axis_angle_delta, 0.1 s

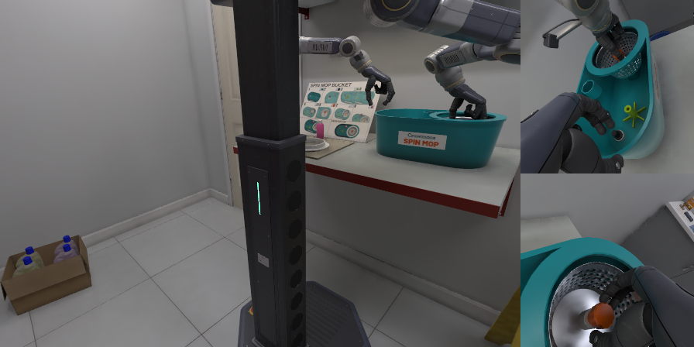R 494 -328 988, -4 5 -100, 40 -91 -6, 35, tips 16 19 125, 24 71 126, 6 69 125, -10 43 56, -22 42 51. L 444 -52 1063, 0 0 -100, -48 88 0, 35, tips 15 -22 124, 24 -72 125, 6 -72 125, -10 -40 66, -21 -39 60. Base. Camera -645 -505 1203, 65 68 -35, 70 -71 -6

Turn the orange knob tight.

right position: 0.0 -0.1 0.0; rotation: 0.04 -0.04 1.00 19.1; gripper: 4.1; thumb: 0.0 -0.1 -0.1; index: 0.0 0.4 0.0; middle: 0.0 0.5 0.1; ring: 0.0 -0.2 0.5; little: 0.0 -0.2 0.5
left position: 0.0 0.0 0.0; gripper: 3.6; thumb: 0.0 0.0 0.0; index: 0.0 0.0 0.0; middle: 0.0 0.1 0.0; ring: 0.0 0.0 0.0; little: 0.0 0.0 0.0
base: 0.0 0.0 0.0
